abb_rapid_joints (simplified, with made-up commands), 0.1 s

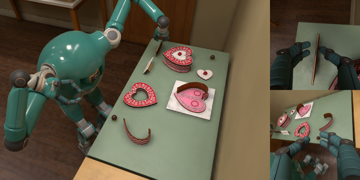R joints 67 72 41 134 -64 102 -39, 358 -230 1088, 49 64 -59, 53 -76 -39, 22, tips 0 -20 145, 12 19 147, -12 19 147. L joints 89 141 -73 128 -87 93 35, 221 581 884, -32 40 -86, 90 41 -14, 22, tips 0 20 146, 12 -19 147, -12 -19 147. Torso joints 329. Base. Camera 1003 -574 1838, -46 51 -73, 76 65 -2
T_ROB_R: MoveAbsJ [66.6,72.1,40.9,134.0,-63.8,101.8,-38.6], v10, fine, tool0;
T_ROB_R: g_MoveTo 22.3;
T_ROB_R: Set_thumb [0.0,-20.4,145.2];
T_ROB_R: Set_index [11.5,18.9,146.9];
T_ROB_R: Set_middle [-11.5,18.9,146.9];
T_ROB_L: MoveAbsJ [88.7,140.9,-73.2,127.8,-87.2,92.6,34.8], v10, fine, tool0;
T_ROB_L: g_MoveTo 21.8;
T_ROB_L: Set_thumb [0.0,20.0,145.7];
T_ROB_L: Set_index [11.5,-18.6,146.6];
T_ROB_L: Set_middle [-11.5,-19.2,146.9];
Set_torso [328.6];
Set_base [0.0,0.0,0.0];

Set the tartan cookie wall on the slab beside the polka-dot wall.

T_ROB_R: MoveAbsJ [71.5,71.4,30.3,133.1,-69.6,100.8,-34.7], v500, fine, tool0;
T_ROB_R: g_MoveTo 22.5;
T_ROB_R: Set_thumb [0.0,-20.4,145.3];
T_ROB_R: Set_index [11.5,19.3,147.0];
T_ROB_R: Set_middle [-11.5,19.3,147.0];
T_ROB_L: MoveAbsJ [88.8,141.0,-73.0,127.7,-87.0,92.8,34.6], v10, fine, tool0;
T_ROB_L: Set_thumb [0.0,20.1,145.7];
T_ROB_L: Set_index [11.5,-18.0,146.6];
T_ROB_L: Set_middle [-11.5,-18.7,146.8];
Set_torso [327.1];
Set_base [0.2,0.0,0.0];
